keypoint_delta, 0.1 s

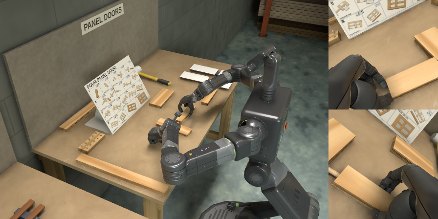R 138 1084 1539, 0 100 0, -86 0 51, 32, tips 15 22 124, 23 69 125, 6 69 125, -10 43 56, -22 42 51. L -12 1084 1283, 15 95 26, 86 0 -51, 4, tips 15 -33 125, 16 -60 126, 7 -44 74, -10 -40 66, -22 -39 59. Base. Camera 1100, 1 57 82, 100 -1 0

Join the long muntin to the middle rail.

R498500496488500508513500493t503531490i499484496m500485495r500499500l501500500 L500500500504500498496500502t500499500i500500500m500500500r500500500l501501500 B500500500
